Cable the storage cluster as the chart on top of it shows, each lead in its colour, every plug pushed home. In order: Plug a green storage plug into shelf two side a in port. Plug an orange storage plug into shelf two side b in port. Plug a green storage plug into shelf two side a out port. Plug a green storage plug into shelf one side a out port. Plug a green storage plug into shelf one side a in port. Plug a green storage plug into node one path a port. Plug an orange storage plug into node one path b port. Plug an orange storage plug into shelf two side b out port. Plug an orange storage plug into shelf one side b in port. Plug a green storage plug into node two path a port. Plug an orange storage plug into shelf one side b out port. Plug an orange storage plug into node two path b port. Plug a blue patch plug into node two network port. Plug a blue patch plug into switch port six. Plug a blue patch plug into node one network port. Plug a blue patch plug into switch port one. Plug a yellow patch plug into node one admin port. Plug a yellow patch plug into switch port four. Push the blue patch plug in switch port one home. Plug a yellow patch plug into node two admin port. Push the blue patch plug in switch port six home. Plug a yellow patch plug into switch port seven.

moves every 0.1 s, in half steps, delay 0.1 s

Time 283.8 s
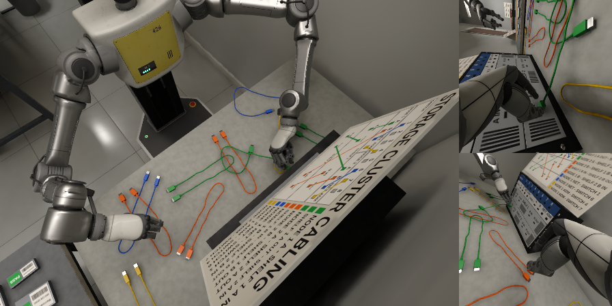C568 R439692269525597504597475494014t515529634i516572636m507547580r489543572e346700308 L551719328542569441579504562010t515468634i517430636m507454576r489455568e561652452

L449454537524548510500
L446466533530560510500
L444482533532564510500
L440500533534564508500
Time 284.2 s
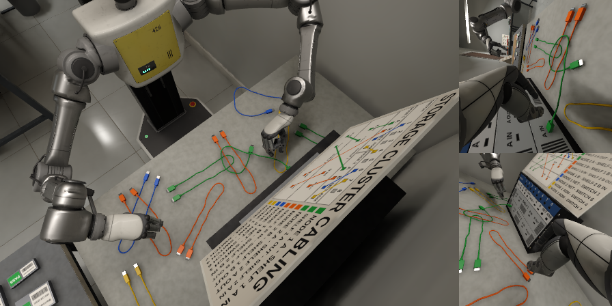C568 R439692269525597504597475494014t515529634i516572636m507547580r489543572e346700308 L539711337520579443594501535011t515468634i516430636m506453580r489457571e561644453

L440516531534564502500
L444532527532558498500
L450542525528552496500
L460540521522540496500
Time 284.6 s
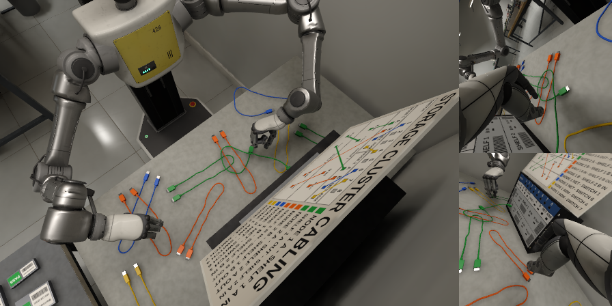C568 R439692269525597504597475494014t515529634i516572636m507547580r489543572e346700308 L526714344496591459599500490011t515468634i516430636m506453580r489456571e558643439

L474528514514526496500
L488512508508512498500
hold
hold
